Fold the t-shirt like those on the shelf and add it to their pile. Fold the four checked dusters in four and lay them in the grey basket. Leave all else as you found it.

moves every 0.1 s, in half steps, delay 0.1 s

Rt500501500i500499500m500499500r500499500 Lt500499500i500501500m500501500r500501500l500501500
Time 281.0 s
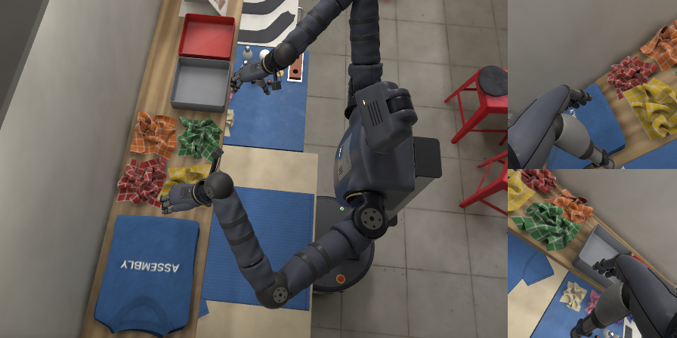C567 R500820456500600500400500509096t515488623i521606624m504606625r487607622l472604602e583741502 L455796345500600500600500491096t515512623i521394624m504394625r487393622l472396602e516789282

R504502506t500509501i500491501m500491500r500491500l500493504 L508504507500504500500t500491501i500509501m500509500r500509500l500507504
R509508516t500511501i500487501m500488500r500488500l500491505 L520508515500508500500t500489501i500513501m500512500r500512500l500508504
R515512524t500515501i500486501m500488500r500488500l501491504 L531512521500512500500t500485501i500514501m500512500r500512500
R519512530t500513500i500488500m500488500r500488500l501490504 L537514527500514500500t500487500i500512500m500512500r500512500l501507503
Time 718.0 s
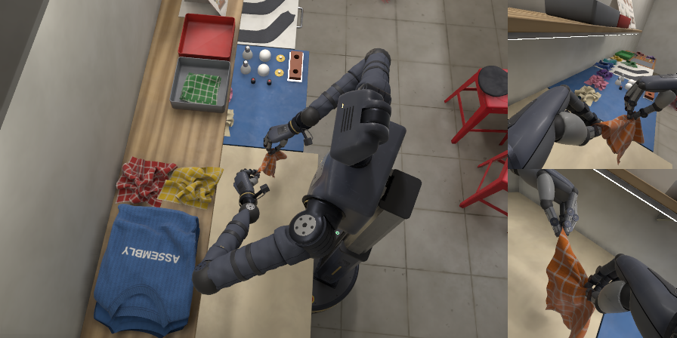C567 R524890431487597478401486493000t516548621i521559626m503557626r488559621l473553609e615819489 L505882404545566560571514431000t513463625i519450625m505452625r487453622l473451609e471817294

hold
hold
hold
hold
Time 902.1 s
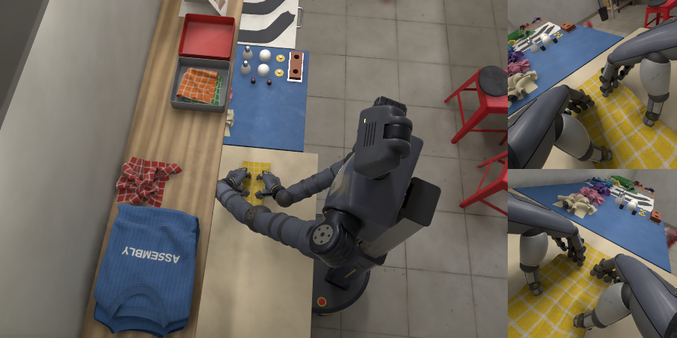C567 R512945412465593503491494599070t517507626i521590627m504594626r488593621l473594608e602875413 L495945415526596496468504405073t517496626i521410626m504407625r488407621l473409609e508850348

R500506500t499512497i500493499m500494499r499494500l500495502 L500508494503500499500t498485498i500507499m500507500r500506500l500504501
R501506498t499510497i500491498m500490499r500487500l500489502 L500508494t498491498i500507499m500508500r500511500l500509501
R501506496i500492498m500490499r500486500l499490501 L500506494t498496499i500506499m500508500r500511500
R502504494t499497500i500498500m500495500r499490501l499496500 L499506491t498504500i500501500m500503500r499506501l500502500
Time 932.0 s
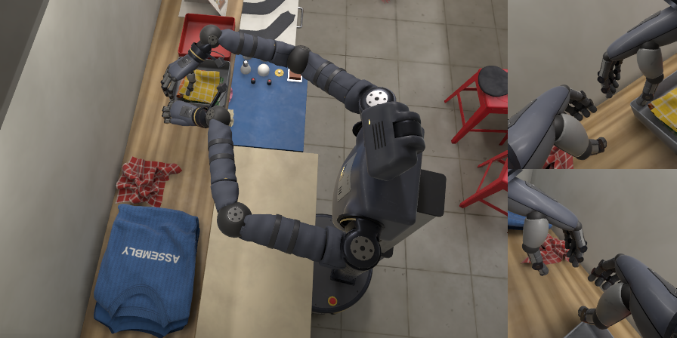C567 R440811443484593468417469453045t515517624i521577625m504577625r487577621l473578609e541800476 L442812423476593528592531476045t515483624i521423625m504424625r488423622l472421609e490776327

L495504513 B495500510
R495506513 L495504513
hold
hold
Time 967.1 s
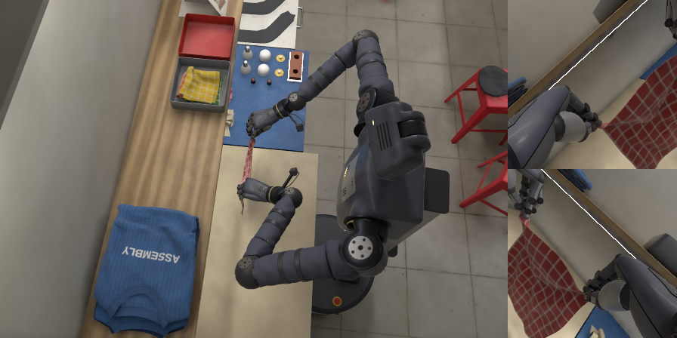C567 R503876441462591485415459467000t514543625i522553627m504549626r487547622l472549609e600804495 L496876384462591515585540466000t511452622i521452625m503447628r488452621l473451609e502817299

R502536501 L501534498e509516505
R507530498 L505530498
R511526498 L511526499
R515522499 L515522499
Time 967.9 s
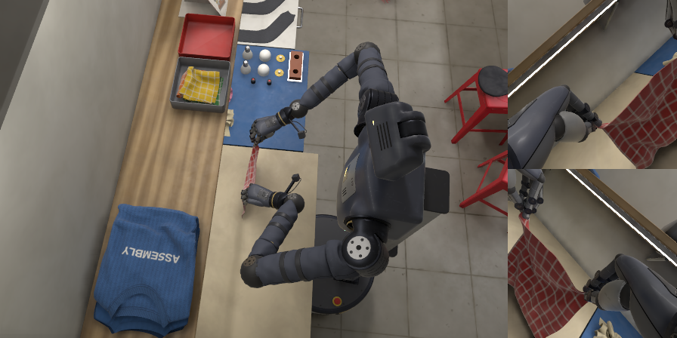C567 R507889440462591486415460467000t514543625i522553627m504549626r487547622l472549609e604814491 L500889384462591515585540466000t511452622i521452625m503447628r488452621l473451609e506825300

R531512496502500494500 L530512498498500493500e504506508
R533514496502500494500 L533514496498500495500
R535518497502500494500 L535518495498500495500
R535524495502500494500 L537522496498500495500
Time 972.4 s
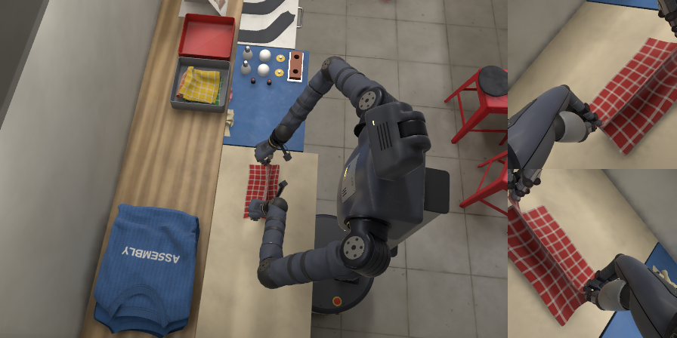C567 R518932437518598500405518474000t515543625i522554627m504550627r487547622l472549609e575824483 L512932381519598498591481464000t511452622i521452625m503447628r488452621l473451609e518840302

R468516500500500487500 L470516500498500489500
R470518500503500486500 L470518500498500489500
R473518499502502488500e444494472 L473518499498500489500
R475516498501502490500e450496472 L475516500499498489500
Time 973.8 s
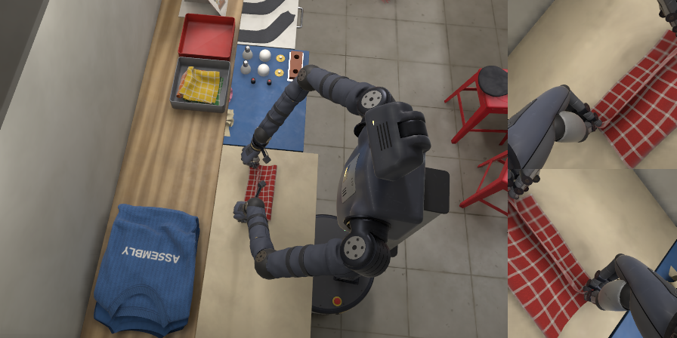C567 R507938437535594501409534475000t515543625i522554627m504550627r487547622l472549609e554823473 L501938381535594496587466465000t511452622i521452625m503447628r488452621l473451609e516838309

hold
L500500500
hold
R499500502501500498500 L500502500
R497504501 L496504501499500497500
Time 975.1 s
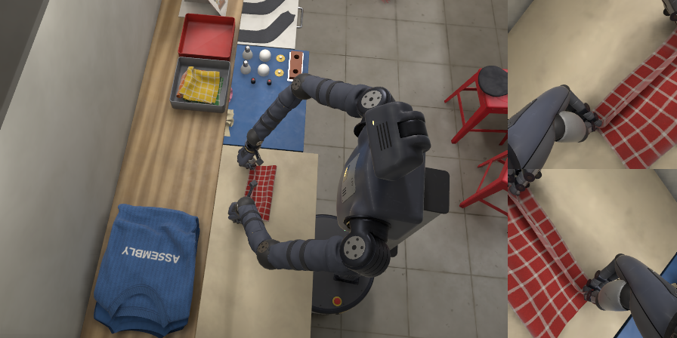C567 R504943438542591503412542476000t515543625i522554627m504550627r487547622l472549609e549826466 L496943381542590493584458467000t511452622i521452625m503447628r488452621l473451609e518839316

Rt501494499i499504499m499511500r500510500l499512501 Lt505512502i500489502m500493499r499488501l498490501
R500500500t500484500i499513500m500517499r499518500l499521501 Lt504521502i501482501m500487498r500484501l499483500
Rt501482500i499515500m500517500r500514500l500516500 Lt505523502i501480501m500489499r501488500l500483500
Rt500486500i500512499m500510499l501508499 Lt505519501i500481499m501491499r501491500l501489499
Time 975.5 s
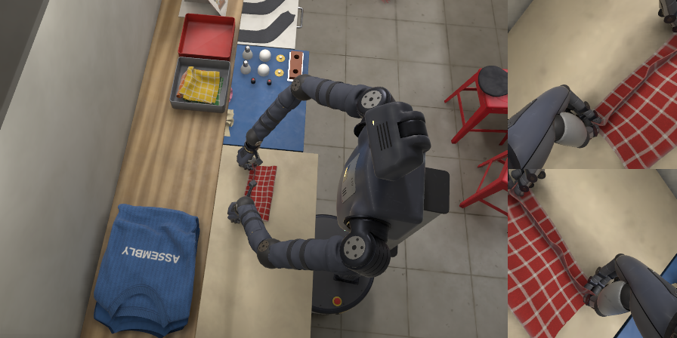C567 R504943438543590503412542477011t515535624i521561626m504562626r487560622l471564611e548827465 L496943381542590493584458467009t513464624i521443627m503438626r487440622l471439610e518839317

Rt500494500i500504499m500503500r501505500l501503499 L500500500t501507500i499492499r500494500l501495499
Rt500499500i500500499 Lt500501500i499498499
Ri500499500 Lt499498500i500502500
Rr500501500 Ll500499500
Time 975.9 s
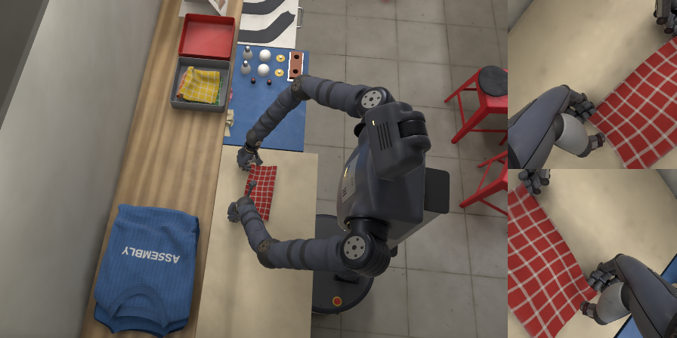C567 R504943438543590503412542476027t515526625i521568626m504568626r488567622l472570609e548827465 L496943381542590493584458467027t515474624i521432625m504433625r488432622l472431609e518839317

hold
R498500499 L500500500
R497500501 L498500499e495494502
hold
R497498501499500502500 L498498499
L498498499
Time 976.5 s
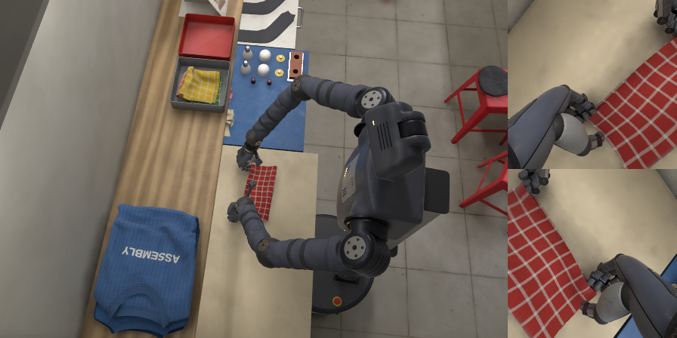C567 R503943438543590503412542476026t515526625i521567626m504567626r487568622l472570609e548827465 L495943381542591493585458467026t515474624i521433625m504433625r488432622l472430609e517838317

R497496501 L496498499501500503500
R497496501 L498498499
R496496501499500502500t500498500i500501500m500501500r500502500l501502500 L498496499t500501500i500498500m500499500r500499500l500499500
R496492501499500504500 L494492498501500503500
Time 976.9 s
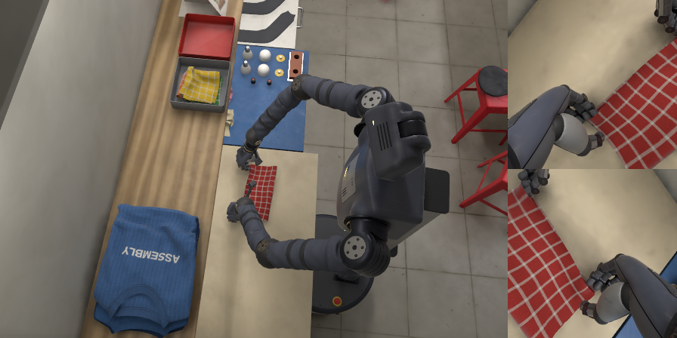C567 R503943438542591502412541476026t515526625i521567626m504567626r487568622l472570609e548827465 L495943381541591493585459466027t515474624i521433625m504432625r488432622l472430609e517838317

R495488502498500506500t500499500 L493488496502500505500
R496486505497500508500i500501500e499482515 L495486496502500507500l500499500
R497486503497500508500e500484513 L494486498502500507500
R497492501e502494507 L496492499
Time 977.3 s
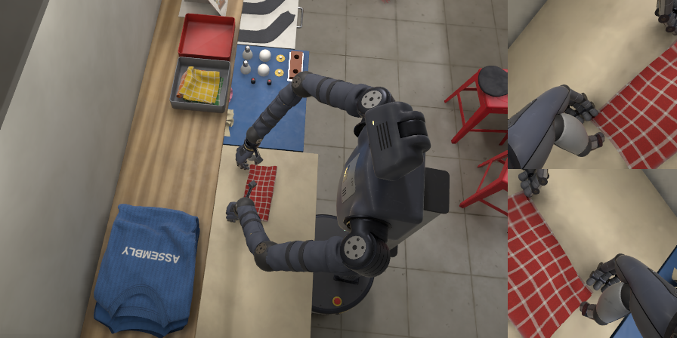C567 R501941439538592501410537476029t515525625i521568626m504568626r487569622l473571609e549824467 L493941381538592494586463466029t515475624i521431625m504431625r488431622l472429609e516837314

hold
R500500500
hold
Rt500497500i500503500m500504500r500503500l500503500 Lt500505500i500496500m500495500r500496500l500496500
R504498495499506502500t500488500i500511500m500512500r500512500l500510500 L500496500500504500500t500513500i500488500m500487500r500488500l500487500
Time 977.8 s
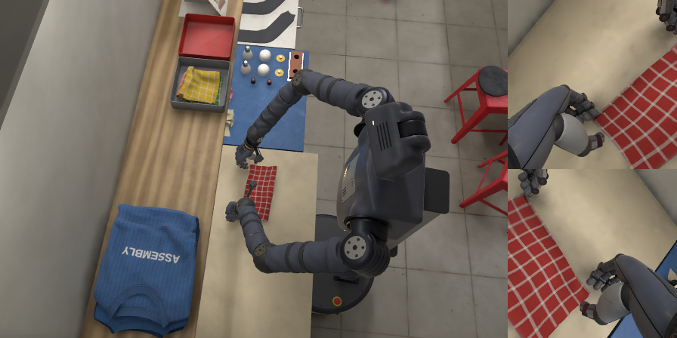C567 R501940439537593501410536475029t515525625i521569626m504568626r487569622l473571609e549824468 L493940381536593495587464466029t515475624i521431625m504431625r488431622l472429609e515837313

R506494487499512504500t500480500i500519500m500518500r500514500l500516500 L501492498500510500500t500521500i500480500m500481500r500481500l500481500
R510492482497514503500t500475500i500525500m500521501r500521500l500519498 L501490498500512500500t500525500i500476500m500479500r500481501l500478497
R511492480497516503500t500481500m500518500r500518500l500514497 L502490501500514500500t500518500m500483500r500482499
R512492477496520505500m500512499r500514499l500509497 L500488500502514501500
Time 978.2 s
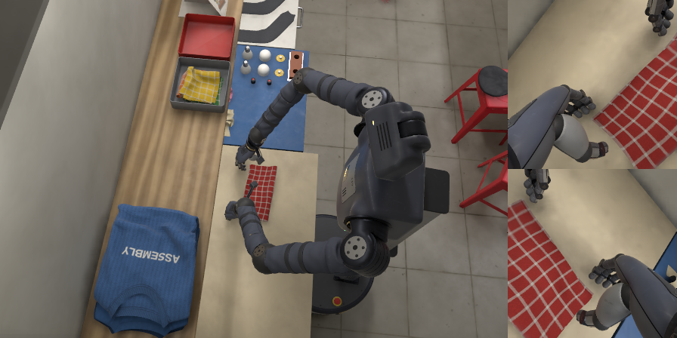C567 R502939437535594497408534482064t515507625i521587626m504586626r487584622l473588609e551823470 L493939381536593493585464461067t515494625i521412626m504413626r487413623l472409609e514836312

R514490477496522505500r500506499l500505498 L500486500502516501500
R515488475496522505500 L503486499500518500500
R513488473496522507500 L502486501499518502500l500498499
R514490471496524507500 L500486500499518502500
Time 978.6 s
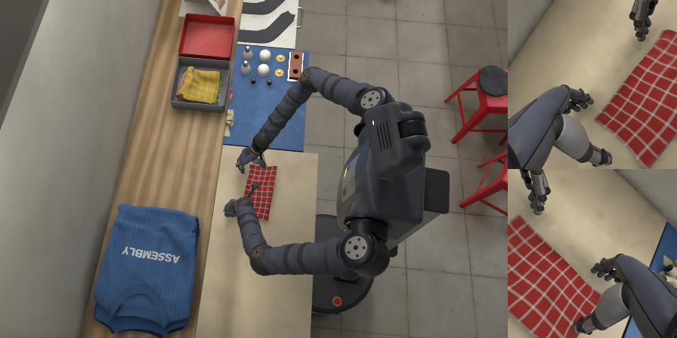C567 R505936431530595489405530496086t515496625i521597626m504597625r487598621l473597606e557826473 L493936380535593489579465450086t515504624i521403626m504403626r487402621l472404607e512834311

R516490472496526507500l500501500 L500486500500520500500
R516490472496526507500 L501486498500520500500e488482498
R515490469497524508500 L503486499500520500500e487482500
R515490469497526508500 L502490501500520500500
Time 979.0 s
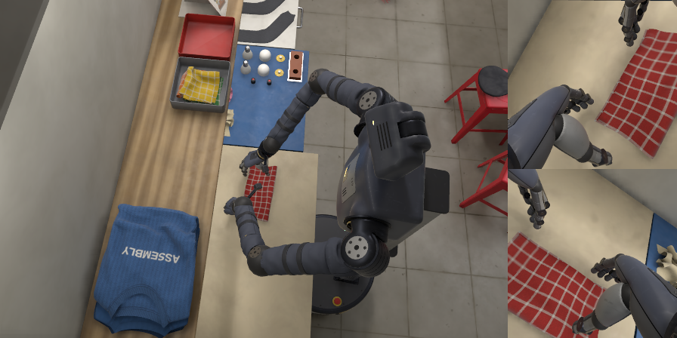C567 R508934425522596481404525513086t515496625i521597626m504598625r487598621l473597606e566831474 L493933380532593484571465439086t515504624i521403626m504403626r487402621l473404606e510831310

R515492467497526508500 L502492501502520501500
R515492469497526508500 L500492500502520501500
R515494467497526508500e522524486 L501496498500520500500
R515496469499524508500e518524483 L504500501502522501500
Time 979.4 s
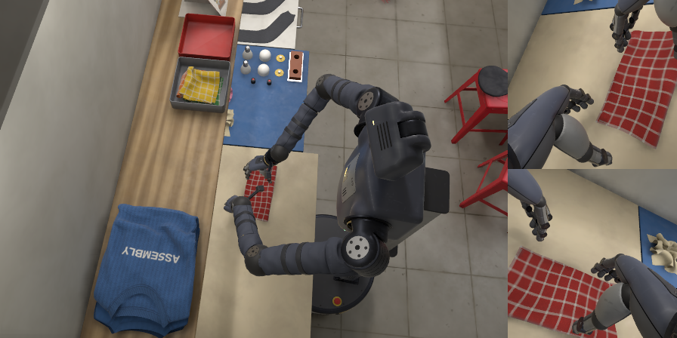C567 R510932418512596476407519532086t515496625i521597626m504598625r487598621l473597606e573837472 L493931380528594480561466428086t515504624i521403626m504403626r487402621l473404606e508829309

R513498468499524508500e520526479 L504500501504522501500
R515498469499524508500 L504500501504522499500
R515500469499524508500 L504500499504524499500
R515500467501526509500 L506500500506526500500
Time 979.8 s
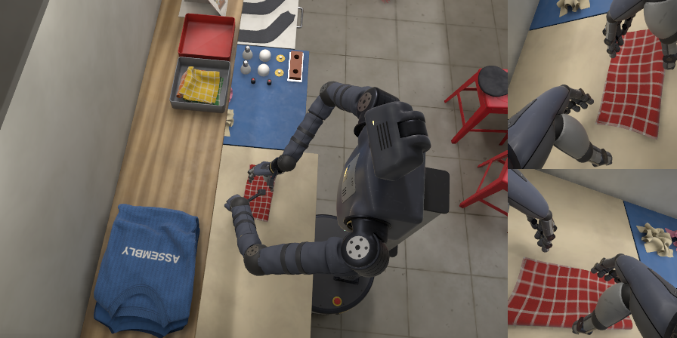C567 R513931411501597474414514548086t515496625i521597626m504598625r487598621l473597606e577843468 L494931380525594477548468418086t515504624i521403626m504403626r487402621l473404606e508828310

R516502465501526509500 L506500500508526501500
R516502465501526509500 L506500500511524499500
R516502465501526509500 L507500498511524498500
R514500465501526509500e510528457 L507502498511524498500
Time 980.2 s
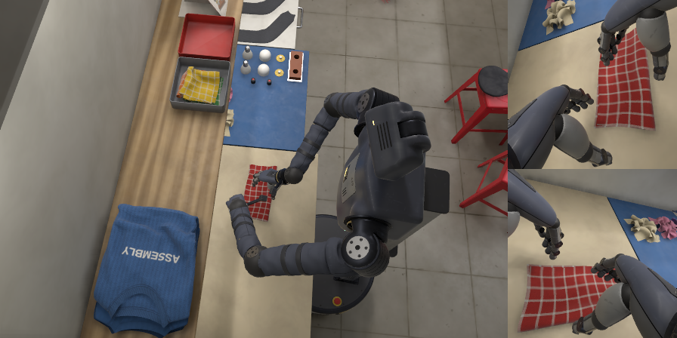C567 R516931403490596476424508565086t515496625i521597626m504598625r487598621l473597606e582850460 L495931380520596479531473409086t515504624i521403626m504403626r487402621l473404606e508829308

R514500465501526509500e507526456 L509502499511522498500
R512500466504524508500 L506502500510518497500
R510502470504522506500 L506502500510516497500
R505502472502520507500 L508502501511516498500
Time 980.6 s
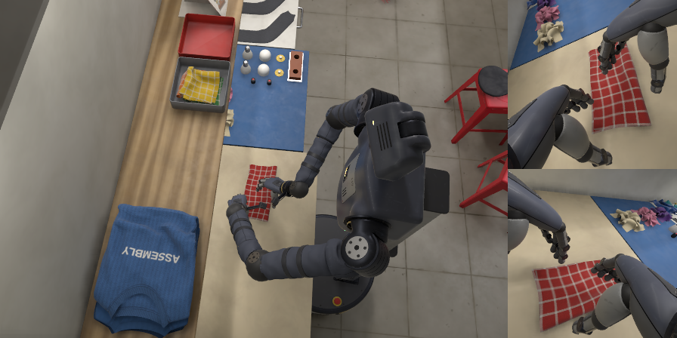C567 R518931396479596480438503578086t515496625i521597626m504598625r487598621l473597606e584856449 L496931380519597483515480403086t515504624i521403626m504403626r487402621l473404606e510831306

R503502473502518507500 L509504499511514498500
R500502475502518505500 L509506499512512496500
R500504477503516503500 L509506499514510496500
R500506477503516503500 L509508499514510496500
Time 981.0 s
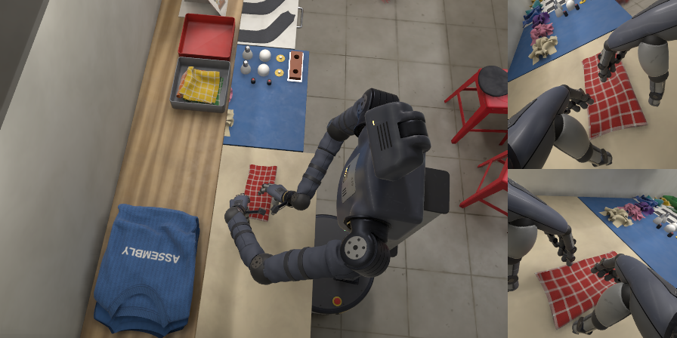C567 R519932390472595486450498587086t515496625i521597626m504598625r487598621l473597606e585860439 L498932381520597490504489401086t515504624i521403626m504403626r487402621l473404606e513835304

R499508478504516506500 L509508499515510494500
R500508481502514505500 L508508501513510494500
R499506483501512503500 L508508503512508496500
R499506485501508503500 L506506502510506497500
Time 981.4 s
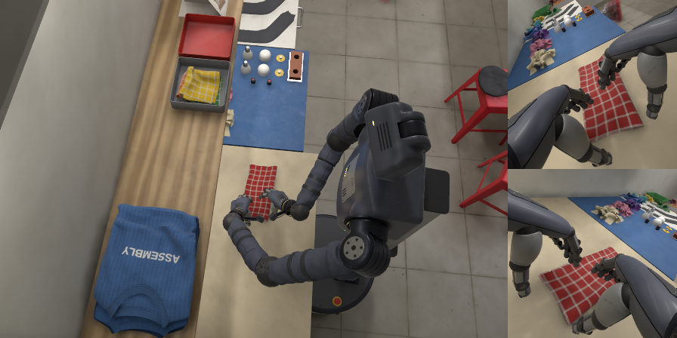C567 R518933386467594491461495592086t515496625i521597626m504598625r487598621l473597606e584862430 L500934381524597499497499400086t515504624i521403626m504403626r487402621l473404606e518840304

R500504487501506503500 L504504499508504496500
R502502494502504501500 L502500501
hold
hold
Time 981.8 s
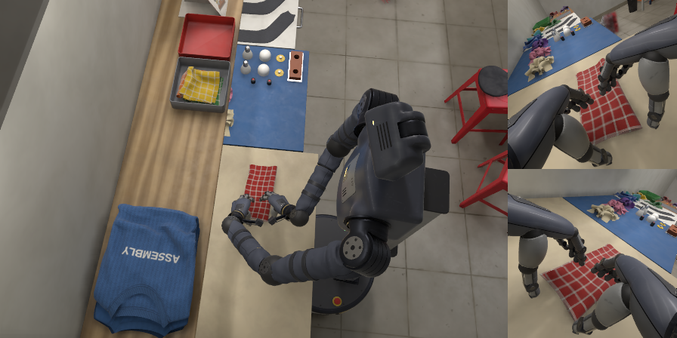C567 R518934383466594494466493594086t515496625i521597626m504598625r487598621l473597606e584863425 L501935381526596504494505400086t515504624i521403626m504403626r487402621l473404606e520842304

R500500500
hold
hold
B501500495
B505500482
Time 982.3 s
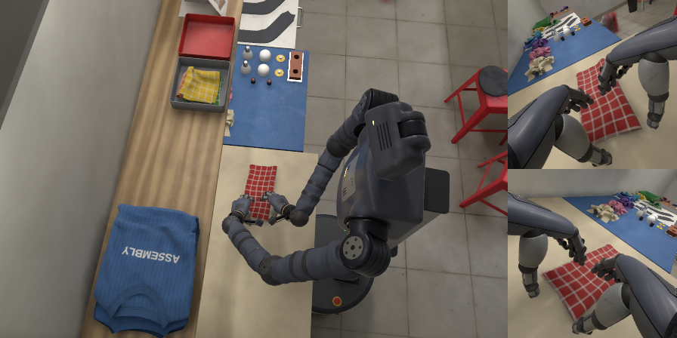C567 R518934383466594494466493594086t515496625i521597626m504598625r487598621l473597606e584863425 L501935381526596503494505400086t515504624i521403626m504403626r487402621l473404606e520842304

B510500463
R499502504 L499502504500502500500 B513499448
L498502506 B515499440
B516499441
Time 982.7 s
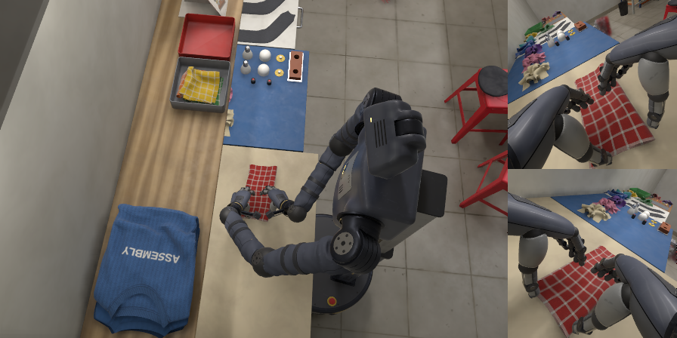C567 R518934392465594498475493597086t515496625i521597626m504598625r487598621l473597606e587863427 L501934392526597501483506402086t515504624i521403626m504403626r487402621l473404606e512843314

L502500501 B514499448
B510500461
B505500480
hold
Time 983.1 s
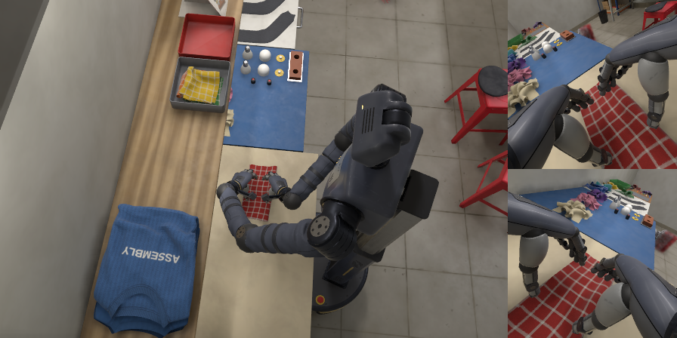C567 R518935408465594503491493599086t515496625i521597626m504598625r487598621l473597606e593863431 L502935410526596496468505406086t515504624i521403626m504403626r487402621l473404606e501843331

L499498496
R499500497
R498500499 L500500500
hold
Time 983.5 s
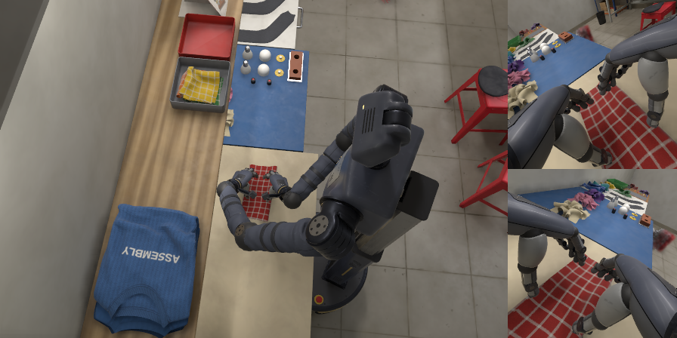C567 R519934408465594504492493599086t515496625i521597626m504598625r487598621l473597606e593863431 L502935410526597496467505406086t515504624i521403626m504403626r487402621l473404606e500842332

hold
hold
hold
R500508500 L500508500
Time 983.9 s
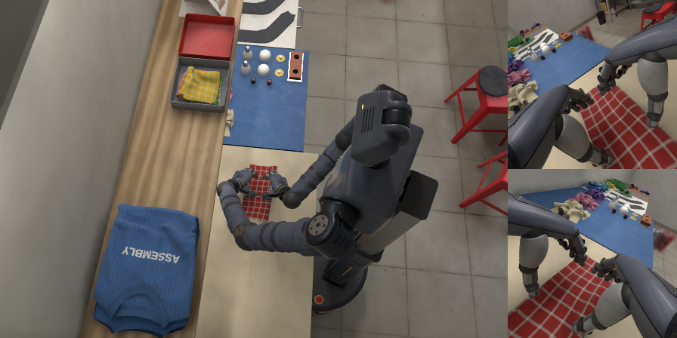C567 R519934408465594504492493599086t515496625i521597626m504598625r487598621l473597606e593863431 L502935410526597496467505406086t515504624i521403626m504403626r487402621l473404606e500843331

R500520500 L500520500
R500526500 L502526501
R502530501 L500530500
R502530501 L500530500
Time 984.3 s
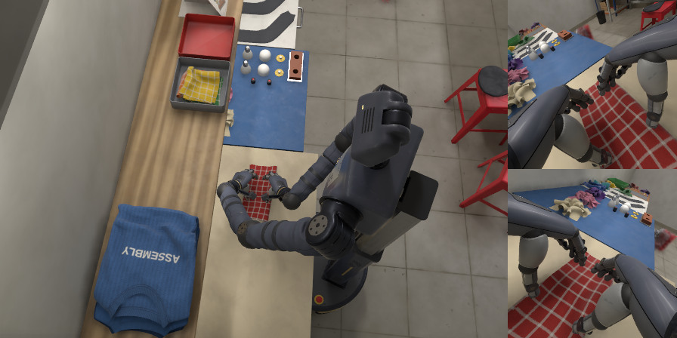C567 R519938408465594504492493599086t515496625i521597626m504598625r487598621l473597606e592863429 L502938410526596496467505406086t515504624i521403626m504403626r487402621l473404606e503844334

R501530503 L500530500
R499524502 L499524502
R500518500t500502500i500498500m500498500r500498500l499500500 L502520501r500502500l499500500
R501510498t500507501r500495500l500497501 L501510498t500494501i500503501m500501500
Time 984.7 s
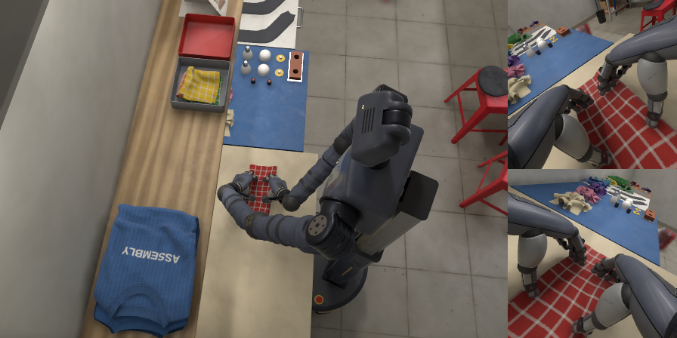C567 R519944408465594504492493599086t515496625i521597626m504598625r487598621l473597606e591863426 L502944410526596497467506406086t515504624i521403626m504403626r487402621l473404606e509846343

R501506496t500516501i500493501m500495500 L500506494t500484502i500507501m500503500r500506500l500503501
R501506496t500524501i500489501m500493500r500495500l500498501 L499506491t501476502i499511501m500506500
R501506496 L498506493t501476501i499509501
R501506498t499517499i500492500m500494500r500495500l499500500 L500508494t500478500i500507500m500505500r500502500l499499500
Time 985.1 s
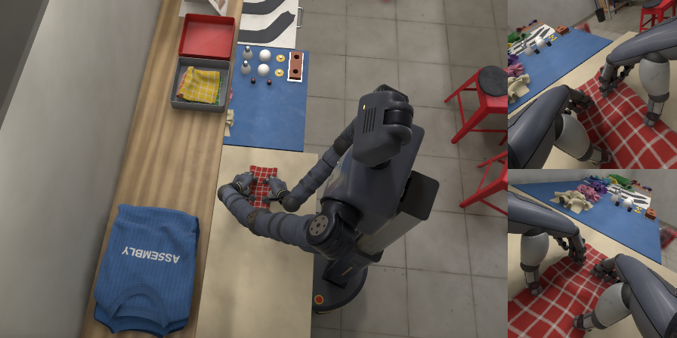C567 R519945407465594503491494599071t517506626i521590627m504593625r488594621l473591609e590863425 L502945410525597496467505406077t516499625i521409627m504406626r488407621l473409608e509846344

R502506501t498512498i500493499m500494500r500493500l500496501 L502508494t499483499i500505500m500504500r500503500l499499500
R503506499503500499500t498510497i500491498m500490499r500489500l500491501 L502508494t498486498i500506499m500506500r500505500l499501500
R501506496t498506498i500492499m500490500r500487501l499492501 L502508494t498488497i500508498m500509499r500510500l500507501
R500504494502500501500t499498500i500498500m500495500r499492501l499497500 L501506492t497493497i500508498m500511499r500513500l500511500
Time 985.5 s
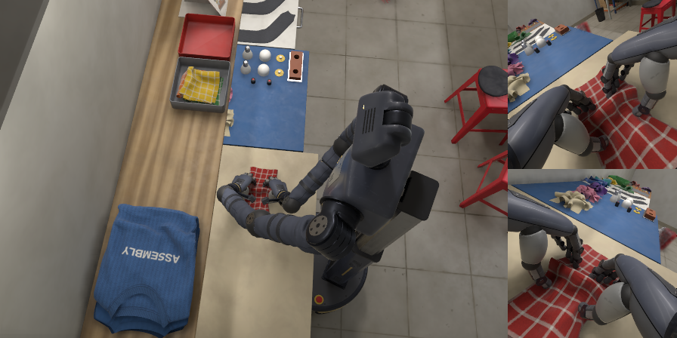C567 R519945407465594504491493599043t517524624i521579626m504585625r488589621l473587609e590863424 L501945409526597496467504406050t519480625i521418627m504412626r488410621l472410609e509846343

R500504494t499491501i500502500l500499500 L498506489503498499500t498497499i500506499m500510500r500514501l500509500
R502506494500502500500t499483501i500509500m500506500r499502500l501504500 Lt499504500i500501500m500504500r499507501
R502504494t499490501i500503500m500501501r499497500l501499500 L497504490t499510501i500497500m499500500r499502501l500499500
R502506494t499487500i500504500m500503500r499500500l500502500 L495506490498500499500t499516501i500491500m500494500r499496500l500494500
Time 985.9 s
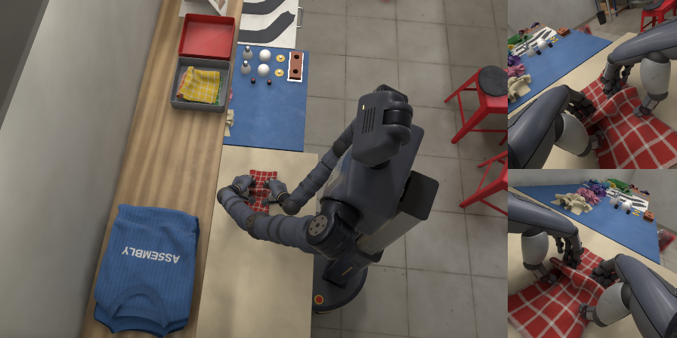C567 R519945406465593506492491599044t516520624i521579625m504580625r488584622l472584610e589863423 L501945409526596498467507406034t516473623i521426625m504422625r489421622l472421609e509846342

R502506494t498491500i500499500m500499500r499497500l500499499 L495506490t499511501i500495500m500498500r499499500l500497500
R503506492501500498500t498491500r499497500 L495506490500500500500t499511501i500497500m500498500r499498500l500497500
R503506492t498498500r499495500l500498500 L495506490t498508501i500502500m500502500r499501500l500502500
R503506492503500499500t499506500i500497500m500499500r499493500l500495500 Lt497508501r499502500
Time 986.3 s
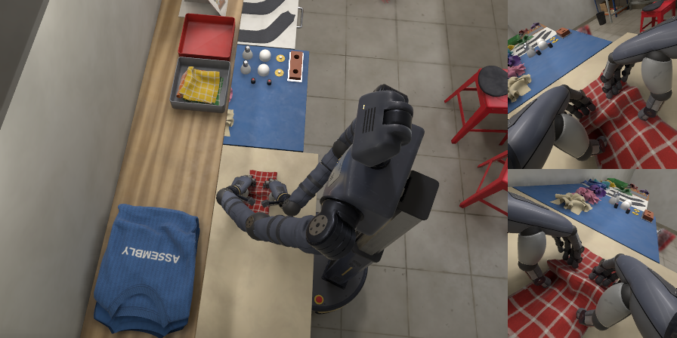C567 R519945405465593506492491599054t517513624i521582626m504582625r488584622l473584609e589863422 L501945408526596498467508406049t517482624i521419625m504419625r488418622l472417609e509846341

R502506494t499514499i500494500m500497500 L498508489t497503501i500503500m500504500r500504500l500504500
R502506494t500521497i500490499m500495499l500496500 L496508488t498494500i500503500m500501500r500506500l500505500
R501506496502500501500t500521496i500489499m500493499r500495500l500497500 L496508488503500499500t499485498i500507500m500503500
R499504496502500501500t500515496i500490498m500492499r500492500l500494500 L498508489t499479496i500511499m500505499r500504500l500504500
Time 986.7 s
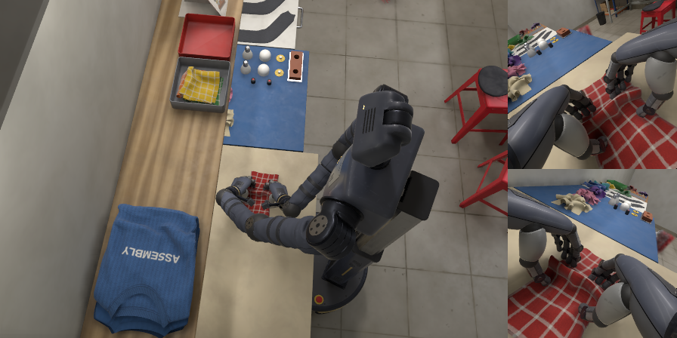C567 R519945404465593507492489599038t516525623i521576625m504579625r488579621l473579609e589863421 L501945407526596498467507406045t517481624i521422625m504422625r487422622l472420609e508846340

R500504494t500505499i500494499m500493500r500490500l500493500 L499506491t499481496i500510499m500506499r500504500l500503500
R502504494500500500500t498483504i500504501m500499501r500496500l500499500 L499504491t500487497i500509499m500507499r500506500l500505500
R502504494 L497504490501498498500t498516503i500496501m500502501r500502500l500501500
R501504496500500500500t499485503i500506501r499500500 Lt498519504l500499500
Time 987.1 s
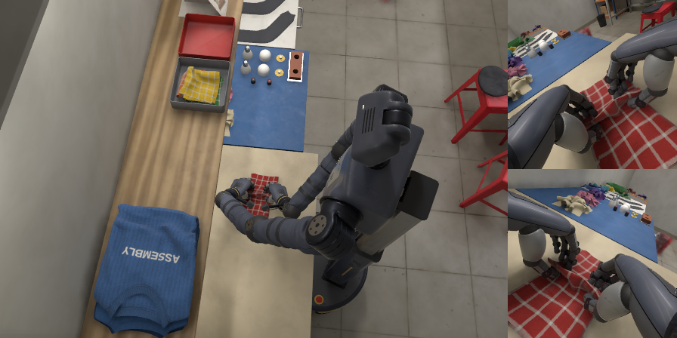C567 R519945403465593509491487599019t516535622i521567624m504571625r488573621l473573609e588863419 L500945406527596500467509406016t517461620i521433624m504426624r487426622l472425609e508847339

hold
Rt499493500 Lt499510502m499500501
Rt499493500 Lt499509502
R500500500t498493501 L498500499500500500500t498510501
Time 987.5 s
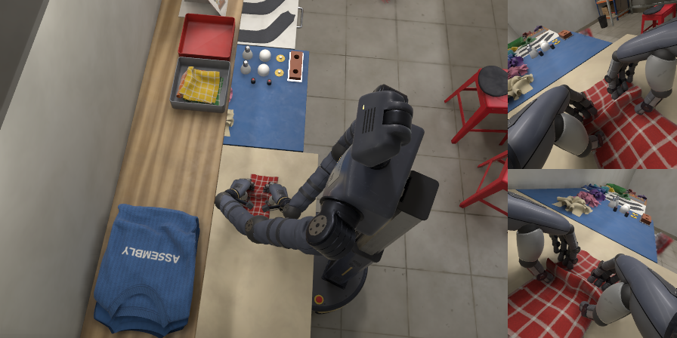C567 R519945402465593509491487599034t516524624i521573625m504573625r488574621l473575609e588863419 L500945405528596500467510406032t516474623i521428625m504427625r487427622l472424609e508847339

Rt498494501 L498502499t498510501
Rt498495501 Lt498509501
Lt497507501
L499504496
